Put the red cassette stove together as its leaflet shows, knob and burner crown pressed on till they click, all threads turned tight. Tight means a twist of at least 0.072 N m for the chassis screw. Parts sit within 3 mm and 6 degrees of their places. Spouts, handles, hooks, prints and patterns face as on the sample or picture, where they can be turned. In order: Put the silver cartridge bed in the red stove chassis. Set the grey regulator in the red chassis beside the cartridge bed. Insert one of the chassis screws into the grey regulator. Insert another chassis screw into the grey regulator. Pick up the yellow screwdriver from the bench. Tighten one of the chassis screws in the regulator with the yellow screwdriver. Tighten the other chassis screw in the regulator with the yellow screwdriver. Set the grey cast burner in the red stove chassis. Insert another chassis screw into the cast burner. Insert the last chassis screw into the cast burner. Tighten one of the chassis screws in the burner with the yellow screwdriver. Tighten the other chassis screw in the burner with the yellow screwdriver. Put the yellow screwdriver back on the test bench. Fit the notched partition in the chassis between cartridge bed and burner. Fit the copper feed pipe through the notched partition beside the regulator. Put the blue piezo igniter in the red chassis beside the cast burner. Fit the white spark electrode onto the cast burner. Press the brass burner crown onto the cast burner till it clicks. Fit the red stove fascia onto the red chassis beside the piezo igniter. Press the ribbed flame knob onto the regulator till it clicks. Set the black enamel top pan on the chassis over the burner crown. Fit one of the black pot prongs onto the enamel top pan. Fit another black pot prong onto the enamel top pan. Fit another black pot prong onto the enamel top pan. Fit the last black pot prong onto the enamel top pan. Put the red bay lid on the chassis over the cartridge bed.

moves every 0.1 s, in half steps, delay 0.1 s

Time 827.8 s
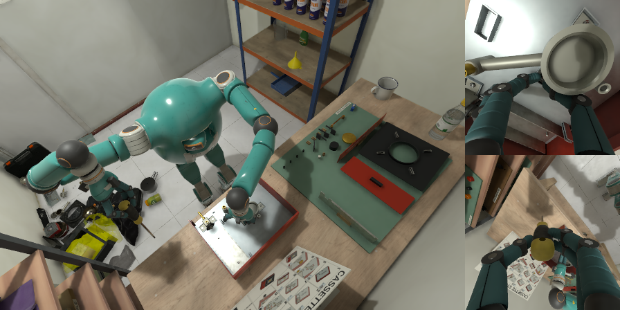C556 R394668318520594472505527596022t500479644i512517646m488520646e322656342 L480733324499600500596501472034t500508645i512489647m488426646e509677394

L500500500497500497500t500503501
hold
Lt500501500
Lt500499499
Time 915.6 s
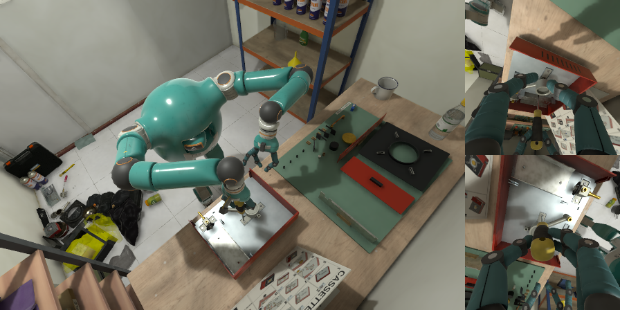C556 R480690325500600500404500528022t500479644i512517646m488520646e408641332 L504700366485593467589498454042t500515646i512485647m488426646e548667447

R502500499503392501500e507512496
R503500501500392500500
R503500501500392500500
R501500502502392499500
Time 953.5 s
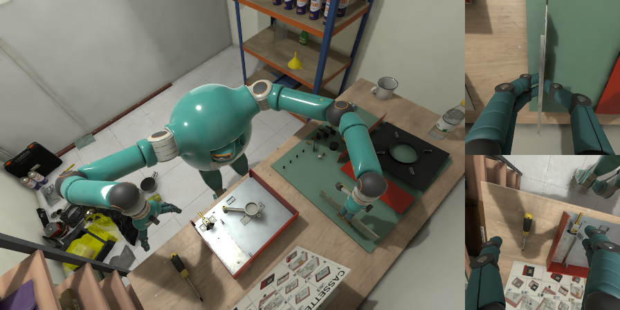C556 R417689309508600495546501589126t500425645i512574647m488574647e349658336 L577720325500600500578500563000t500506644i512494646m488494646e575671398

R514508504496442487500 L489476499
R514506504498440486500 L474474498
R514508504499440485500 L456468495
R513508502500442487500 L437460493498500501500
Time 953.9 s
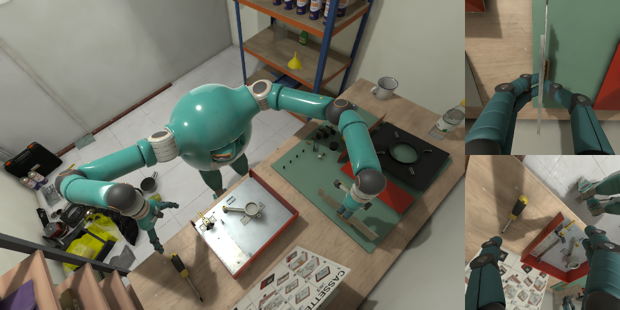C556 R421691310520598499503501600126t500425645i512574647m488574647e346660339 L572714324500600500578500563000t500506644i512494646m488494646e574668397

R513506502502446487500 L418456493
R511506503503456489500 L407458492499500503500
R507504502500472494500 L403460492
R504502501501486497500 L400464490499498503500
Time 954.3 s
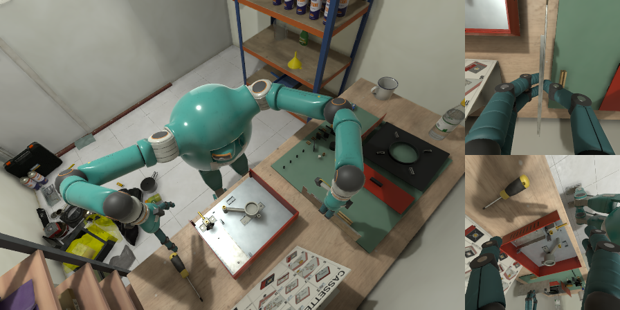C556 R423692311527596507471502596126t500425645i512574647m488574647e346660339 L552705322499600499578501563000t500506644i512494646m488494646e570664394

R502500499500494500500 L400468490e466472473
R500500500500498500500 L398472491e460460475
L398476491499500503500e458464474
L398484491
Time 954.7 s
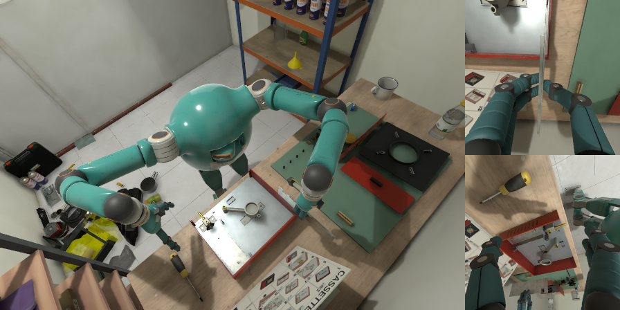C556 R424692311527596508468501595126t500425645i512574647m488574647e346660338 L530699320498600498577502564000t500506644i512494646m488494646e561657388

L400486490
L400494490499498503500
L400494490
L398500491e443486472
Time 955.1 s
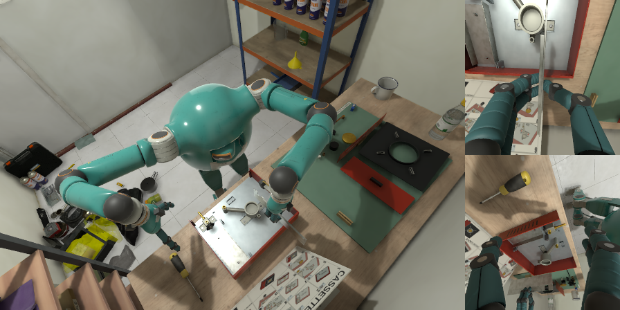C556 R424692311527596508468501595126t500425645i512574647m488574647e346659339 L508697318497600498576504564000t500506644i512494646m488494646e550654380

L398506491499500503500e433458482
L400512490e422436494
L400510490496498501500e411432497
L405520491e412456495
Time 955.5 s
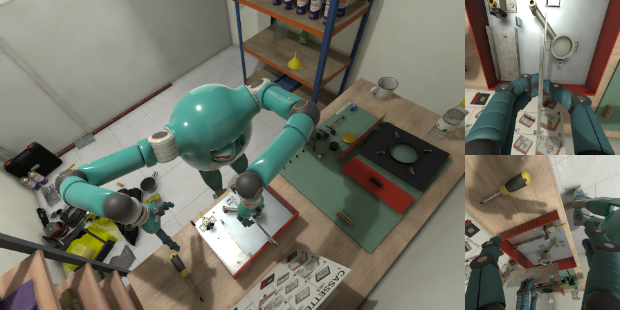C556 R424692311527596508468501595126t500425645i512574647m488574647e346660338 L485699316496600497576505565000t500506644i512494646m488494646e533643377

L413522491e418474495
L430520493499500503500e436484496
L456518495e460492500
L479510499
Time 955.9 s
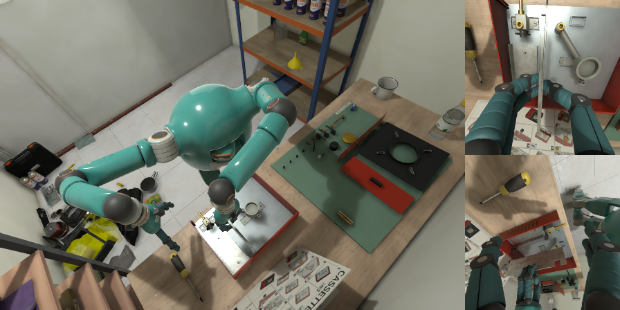C556 R424692311527596508468501595126t500425645i512574647m488574647e346660338 L470704315495600496576506565000t500506644i512494646m488494646e518639376

L492504501498500501500
hold
hold
hold
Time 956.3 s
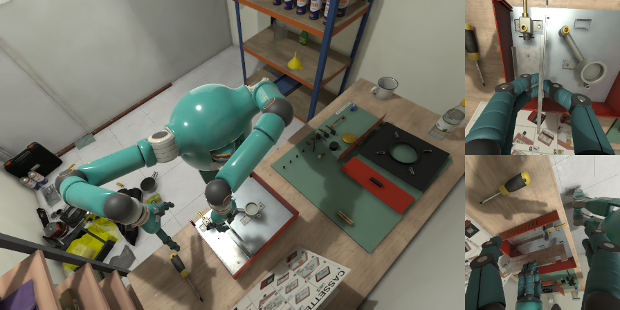C556 R424692311527596508468501595126t500425645i512574647m488574647e346660338 L469705315495600495576507565000t500506644i512494646m488494646e517639376

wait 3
L499500498502500499500
L497504499503500497500
L497512499504500494500
L497520499504500494500
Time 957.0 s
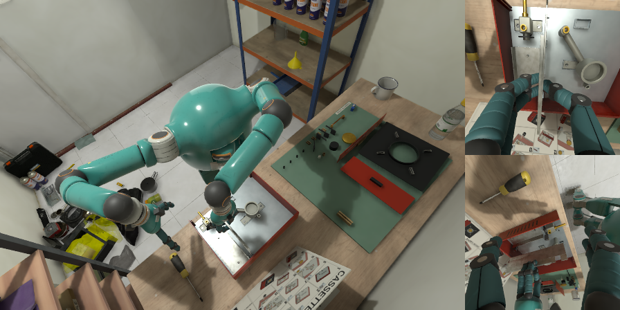C556 R424692311527596508468501595126t500425645i512574647m488574647e346660338 L468706314497600497576504565000t500506644i512494646m488494646e515640375

L501530496
L503536495
L503532497
L503522497
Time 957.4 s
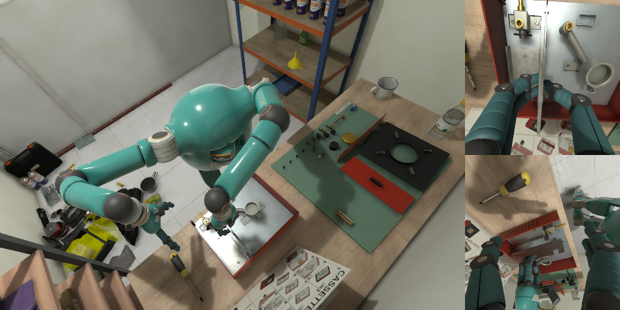C556 R424692311527596508468501595126t500425645i512574647m488574647e346660338 L469712314498600499576502565000t500506644i512494646m488494646e514643373

L503510497
hold
L500500500
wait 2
L500504500502498499500
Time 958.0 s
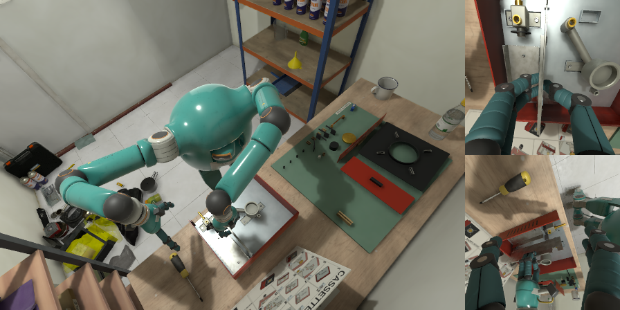C556 R424692311527596508468501595126t500425645i512574647m488574647e346660338 L469714313498600498576502565000t500506644i512494646m488494646e515644373

L500510500
L500514500
L500514500
hold
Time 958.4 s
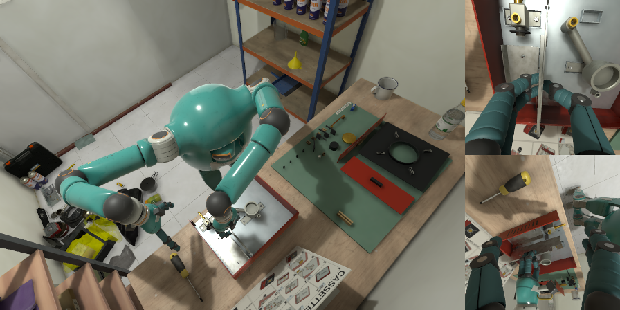C556 R424692311527596508468501595126t500425645i512574647m488574647e346660338 L469717313499600499575502566000t500506644i512494646m488494646e515646372

L500502500
hold
hold
L500510500
L500522500e496500501
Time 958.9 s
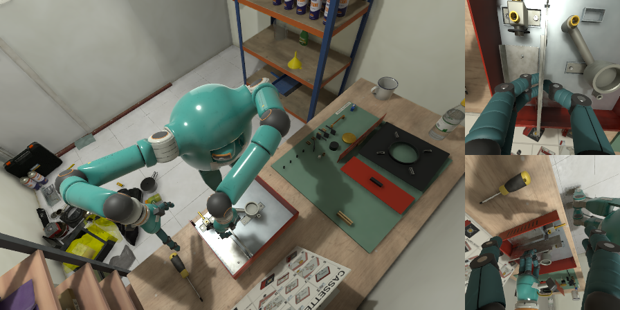C556 R424692311527596508468501595126t500425645i512574647m488574647e346660338 L469718313499600499575502566000t500506644i512494646m488494646e515646372

L500524500
L500518500
L500516500
L500512500
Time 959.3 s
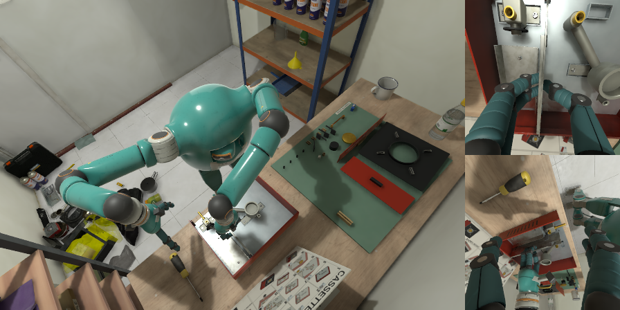C556 R424692311527596508468501595126t500425645i512574647m488574647e346660338 L469722313499600499575502566000t500506644i512494646m488494646e514647371

L500506500
L500502500
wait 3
L500502500t500486493i500512495m500512495
Lt500501500i500501500m500501500
Lt500501500i500499500m500499500
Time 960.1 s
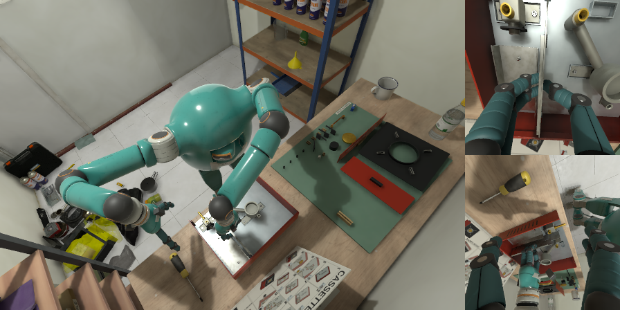C556 R424692311527596508468501595126t500425645i512574647m488574647e346660338 L469724313499600499575502566000t500507644i512493646m488493646e514647371

Lt500502500i500497500m500497500
Lt500503499i500496499m500496499
Lt500507500i500493500m500493500
hold
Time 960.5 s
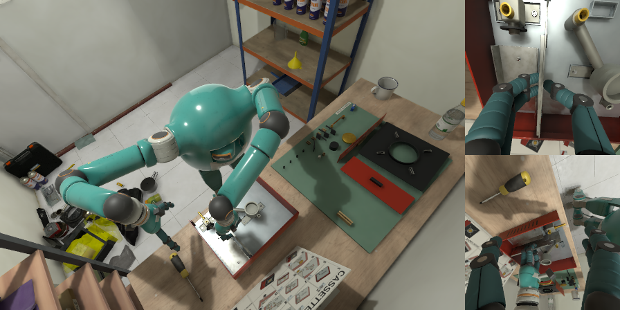C556 R424692311527596508468501595126t500425645i512574647m488574647e346660338 L469724313499600499575502566003t500511644i512490646m488490646e514647371

Lt500505501i500495501m500495501
hold
hold
hold
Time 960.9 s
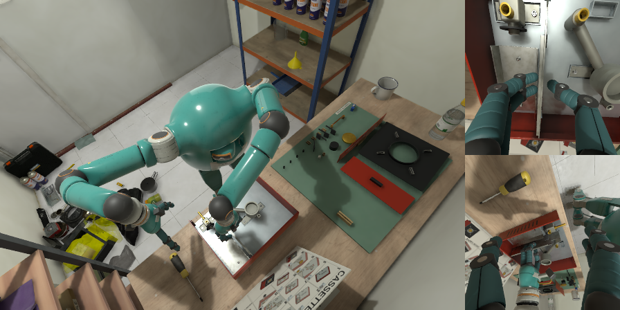C556 R424692311527596508468501595126t500425645i512574647m488574647e346660338 L469724313499600499575502566015t500516645i512485647m488485647e514647371

hold
L500496500
L500490500
L500482500
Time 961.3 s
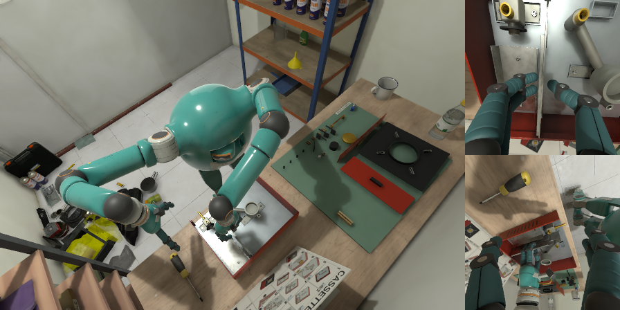C556 R424692311527596508468501595126t500425645i512574647m488574647e346660338 L469724313499600499575502566015t500517645i512484647m488484647e514647371

L500474500
L500478500
L500490500
L500498500
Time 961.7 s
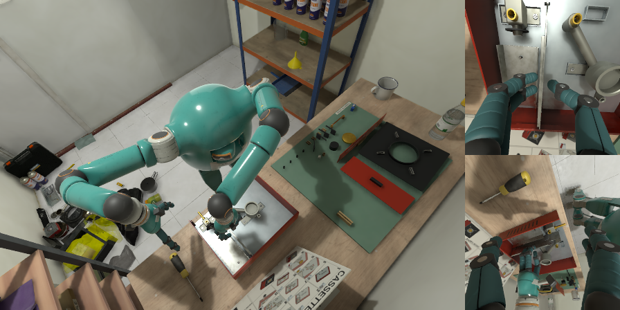C556 R424692311527596508468501595126t500425645i512574647m488574647e346660338 L469719313499600499575502566015t500517645i512484647m488484647e514645372

hold
hold
hold
L505490503t500502500i500499500m500499500
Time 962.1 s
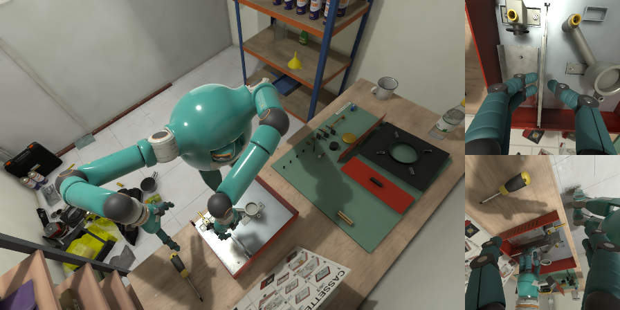C556 R424692311527596508468501595126t500425645i512574647m488574647e346660338 L469719313499600499575502566015t500517645i512484647m488484647e514645372

L513480508500504500500
L536476520500510500500i500499500m500499500
L559476531500516500500i500499500
L579484544500522500500
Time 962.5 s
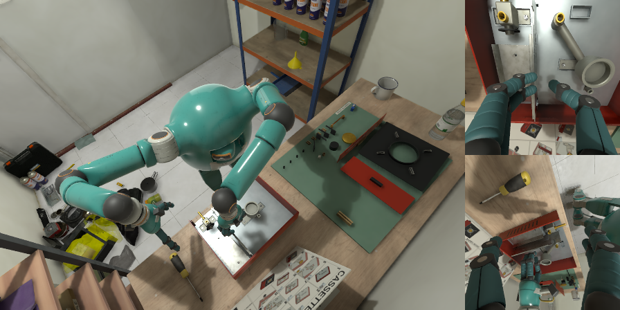C556 R423692311527596508468501595126t500425645i512574647m488574647e346660338 L477714317499600499580502560018t500518645i512483647m488483647e522640376

L593494552500528500500
L596498557502528499500
L594500558502528499500e585482554
L591500559502528499500
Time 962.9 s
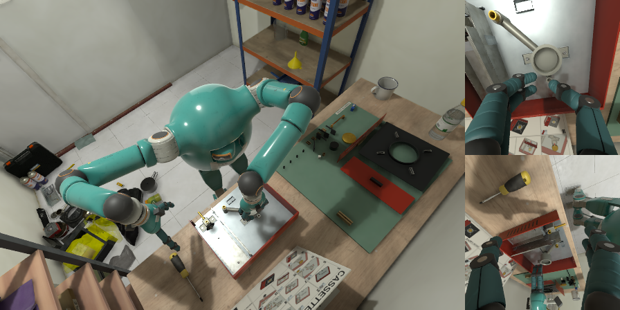C556 R424692311527596508468501595126t500425645i512574647m488574647e346660338 L497714329498600499591502542018t500518645i512483647m488483647e542635387

L592500563502528499500
L591502565502528499500
L587502566502528499500
L585500567500528500500
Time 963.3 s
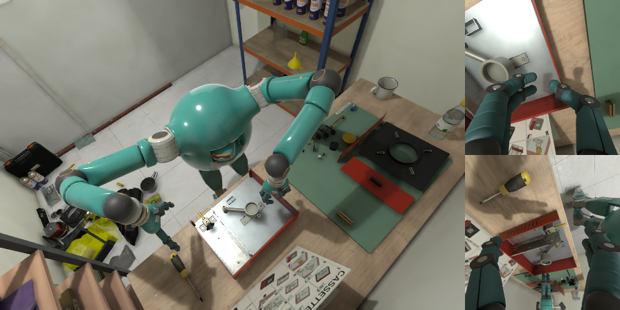C556 R424692311527596508468501595126t500425645i512574647m488574647e346660338 L517714343499600500598501522018t500518645i512483647m488483647e560635402

L583502568500528500500
L582504570502528499500
L580504573501528497500e550514589
L579504573501528497500e543516593
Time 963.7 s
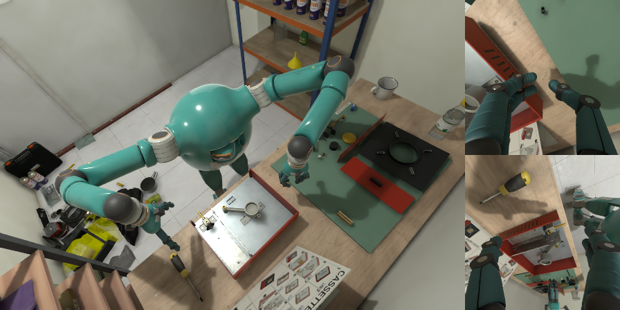C556 R424692311527596508468501595126t500425645i512574647m488574647e346660339 L535714359499600500600501500018t500518645i512483647m488483647e574639421

L575504575502528499500e540524596
L573508577502528499500
L574506579500528500500
L571506582500528500500
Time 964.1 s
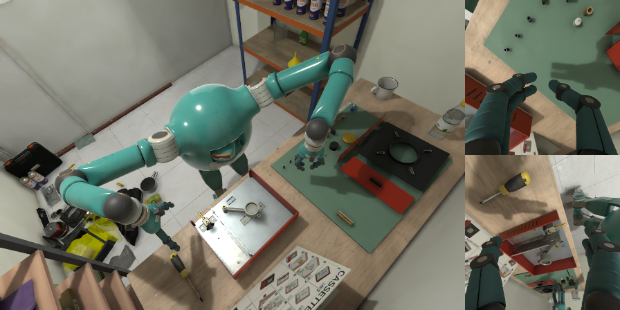C556 R424692311527596508468501595126t500425645i512574647m488574647e346660339 L552716376499600500598501479018t500518645i512483647m488483647e582646444

L569506583500528500500
L567508583502528499500
L565510584502528499500
L564510586501528497500
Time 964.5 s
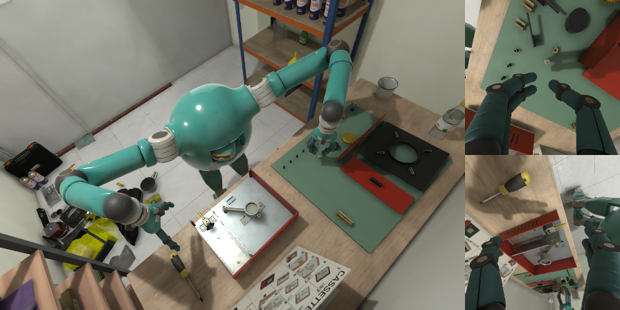C556 R424692311527596508468501595126t500425645i512574647m488574647e346660339 L567717395499600500591501459018t500518645i512483647m488483647e582657468

L563510589499528498500
L559510592500530500500e468560595
L559510592500530500500e463564586
L558512593502528499500
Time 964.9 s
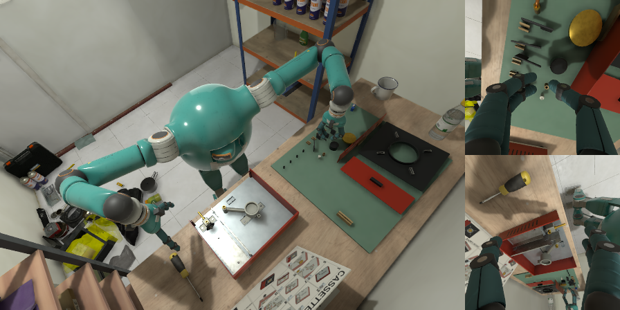C556 R424692311527596508468501595126t500425645i512574647m488574647e346660339 L581720415499600499580500440018t500518645i512483647m488483647e575671489

L554514594502528499500e450538573
L550514589500526500500e445508564
L543510581499524498500e446486553
L531506557501518497500
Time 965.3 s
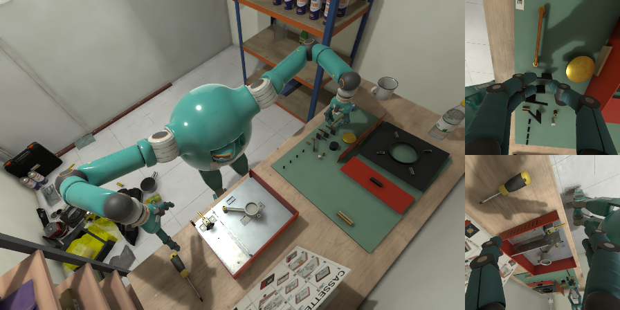C556 R424692311527596508468501595126t500425645i512574647m488574647e346660338 L592723435499600499567500426018t500518645i512483647m488483647e564674503

L519504534502510499500
L509502514e492494507
L501500504500502500500
hold
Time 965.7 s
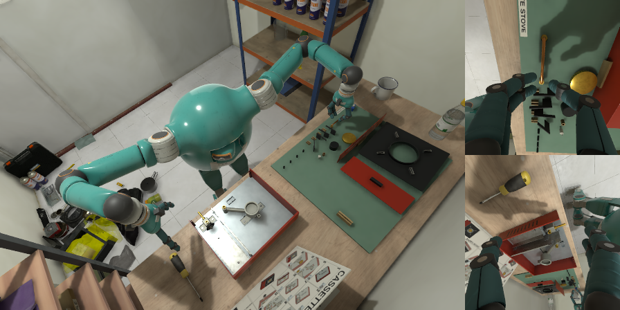C556 R424692311527596508468501595126t500425645i512574647m488574647e346660338 L594723439499600500563500423018t500518645i512483647m488483647e561673506

hold
hold
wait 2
L503512501
L503526503501500497500
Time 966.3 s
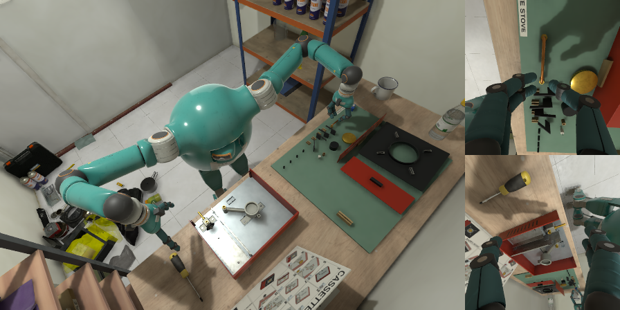C556 R424692311527596508468501595126t500425645i512574647m488574647e346660338 L594724439500600500563500422018t500518645i512483647m488483647e561673506

L503536503
L503538501
L503530501
L501518502
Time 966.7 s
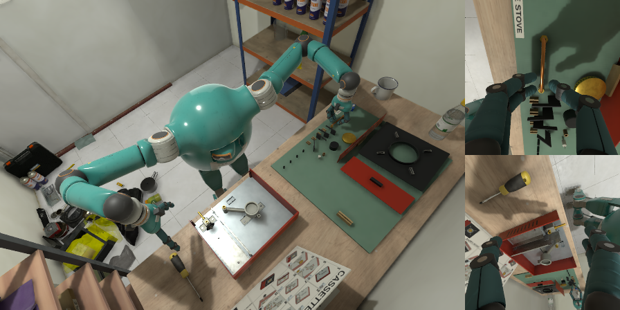C556 R424692311527596508468501595126t500425645i512574647m488574647e346660338 L595731440501600501563500422018t500518645i512483647m488483647e560673506

L500508500
hold
hold
Lt500496500i500505500m500505500
hold
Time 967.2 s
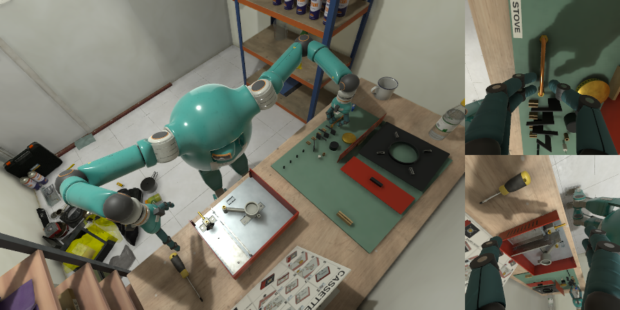C556 R424692311527596508468501595126t500425645i512574647m488574647e346660338 L595732440501600500563500422017t500518645i512484647m488484647e560673506

Lt500496500i500505500m500506500
Lt500496500i500506500m500506500
Lt500496500i500506500m500506500
Lt500496501i500506500m500506500
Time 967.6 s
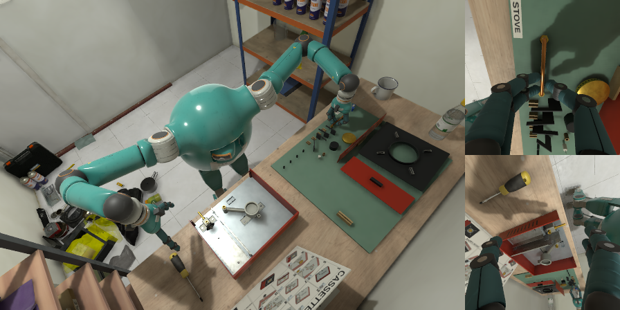C556 R424692311527596508468501595126t500425645i512574647m488574647e346660338 L595732440501600500563500422005t500512645i512490647m488491647e560673506

Lt500496500i500506499m500500499
L500500500t500497498i500504498m500504498
Lt500491495i500508496m500509496
Lt500486492i500512494m500513494
Lt500485493i500512494m500513494
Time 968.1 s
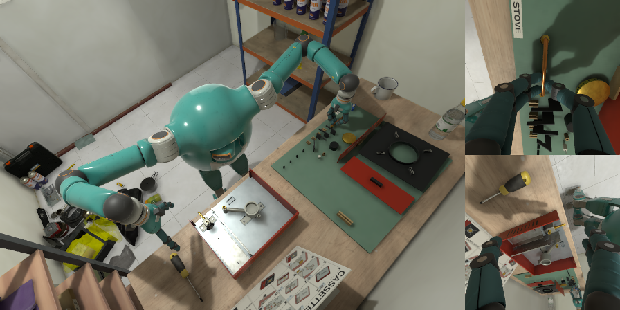C556 R424692311527596508468501595126t500425645i512574647m488574647e346660338 L595732440501600500563500422001t500511645i512492647m488493647e560673506

Li500512494
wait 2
L500498500
L500494500
L500486500
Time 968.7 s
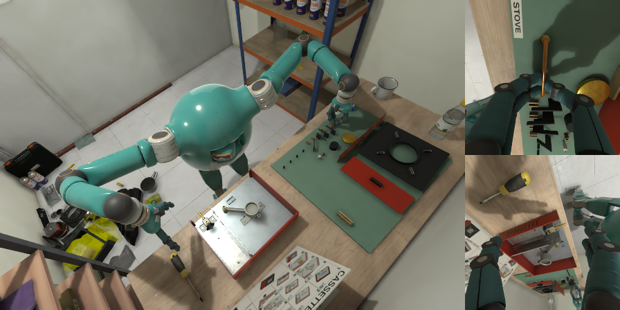C556 R424692311527596508468501595126t500425645i512574647m488574647e346660338 L595732440501600500563500422000t500510645i512493646m488493646e560673506

L500480500e502506499
L500476500e502506499
L499472498e503502497
L496478493
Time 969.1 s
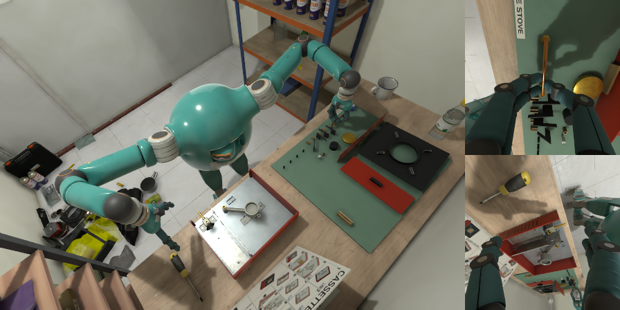C556 R424692311527596508468501595126t500425645i512574647m488574647e346660338 L595727440501600500563500422000t500510645i512493646m488493646e561673506

L492484482
L484486463
L475484443
L467486431
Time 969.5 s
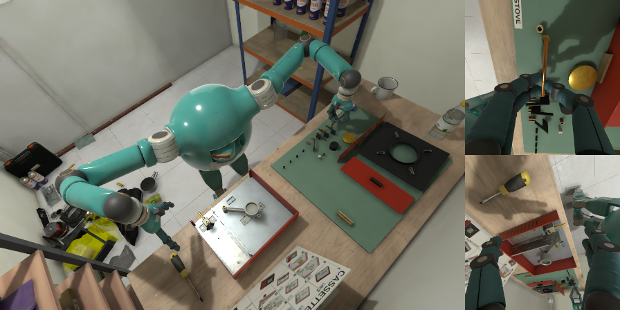C556 R424692311527596508468501595126t500425645i512574647m488574647e346660338 L591723432501600500563500422000t500510645i512493646m488493646e565671502

L461488424
L457490419
L452490417
L447490414500498500500
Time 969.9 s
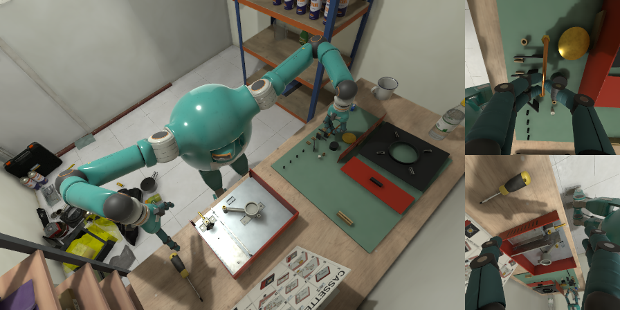C556 R424692311527596508468501595126t500425645i512574647m488574647e346660338 L583721417501600501563500422000t500510645i512493646m488493646e572667492

L442490412
L439490410
L435490412
L434488412e521466396
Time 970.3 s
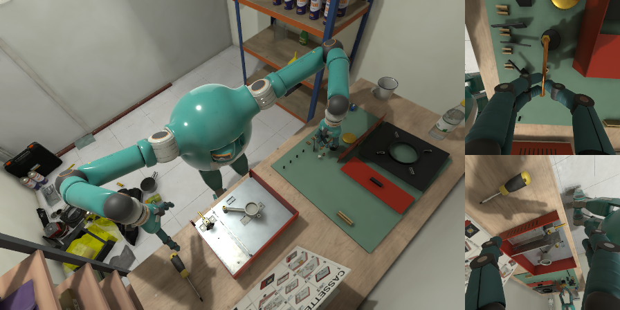C556 R424692311527596508468501595126t500425645i512574647m488574647e346660338 L568718395501600501564500423000t500510645i512493646m488493646e583659467

L430490415e510460396
L427490419
L427492423
L425492425
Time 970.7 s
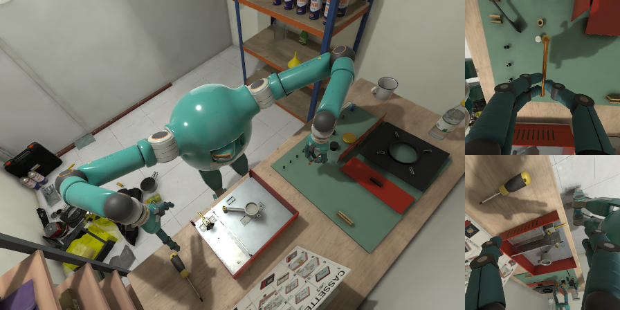C556 R424692311527596508468501595126t500425645i512574647m488574647e346660338 L552716377501600501564500423000t500510645i512493646m488493646e584651443

L421494427
L419494432498498501500
L416492435e463476405
L414494437e455476407
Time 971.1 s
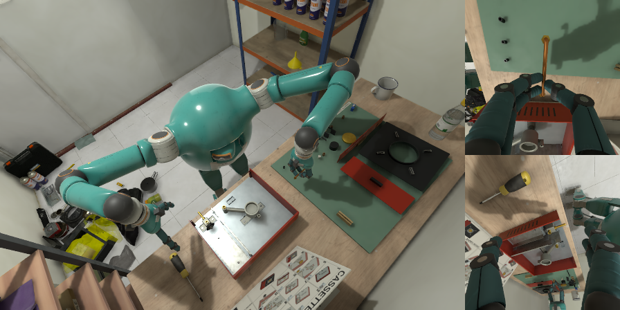C556 R424692311527596508468501595126t500425645i512574647m488574647e346660338 L534715361501600500564500424000t500510645i512493646m488493646e578647420

L413496440e452484410
L409496441e446490412
L409496446e440490419
L406496449e433490423
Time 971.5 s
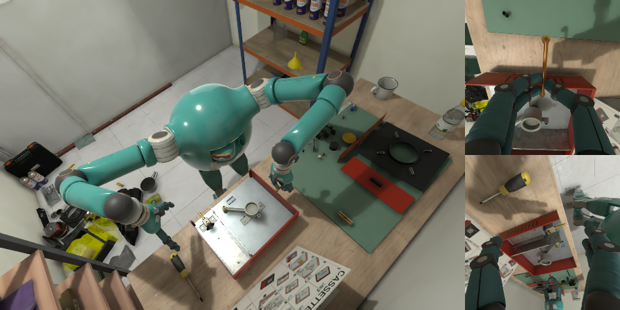C556 R424692311527596508468501595126t500425645i512574647m488574647e346659338 L517714350501600500564500424000t500510645i512493646m488493646e569644405

L402496452e428492429
L399496455
L398500458
L397498460
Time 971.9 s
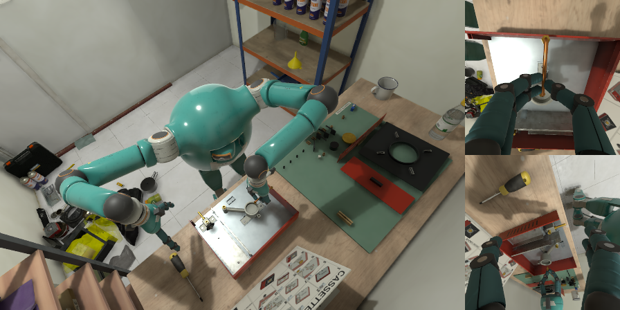C556 R424692311527596508468501595126t500425645i512574647m488574647e346660338 L492713338501600501564500424000t500510645i512493646m488493646e548643385

L396500464498498501500
L399500468
L405500472
L408500477
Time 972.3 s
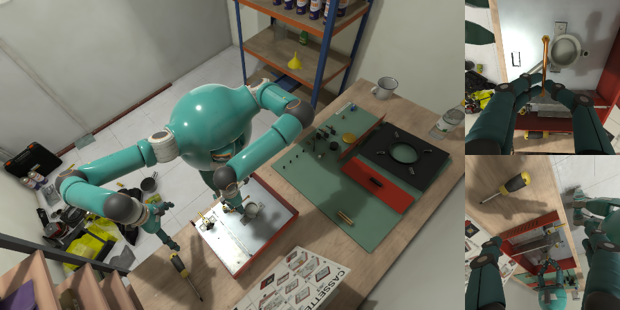C556 R424692311527596508468501595126t500425645i512574647m488574647e346660338 L470713331500600500565500424000t500510645i512493646m488493646e529645375

L413502480
L423506483
L435510488
L458512493
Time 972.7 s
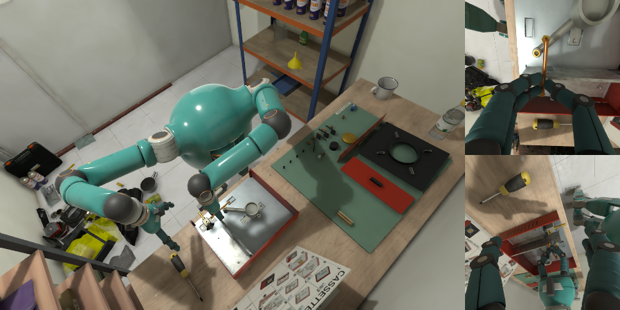C556 R424692311527596508468501595126t500425645i512574647m488574647e346660338 L452715327500600500565500424000t500510645i512493646m488493646e512648371

L480512496
L493508498
hold
hold
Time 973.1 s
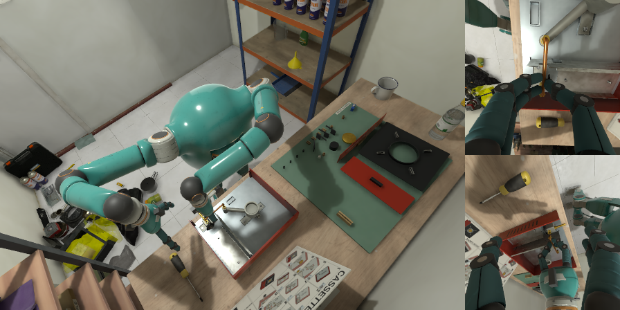C556 R424692311527596508468501595126t500425645i512574647m488574647e346660338 L450716327500600500565500424000t500510645i512493646m488493646e510649370

hold
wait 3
L500500500495500497500
L499502503492500494500
L499502503489500491500
